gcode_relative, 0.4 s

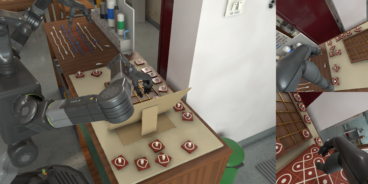R 534 -258 191, 6 -30 -95, 99 12 2, 23, tips 14 28 125, 23 65 126, 7 66 126, -10 41 66, -22 39 60. L 468 186 413, 0 0 -100, -100 0 0, 96, tips 15 12 123, 21 -106 124, 4 -106 125, -13 -107 122, -28 -104 102. Base. Camera -90 -966 926, 51 61 -61, 77 -63 1

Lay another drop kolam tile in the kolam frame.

T1 G91 G1 X10.6 Y-69.6 Z62.7 A-0.7 B2.3 C-8.7 S22.4
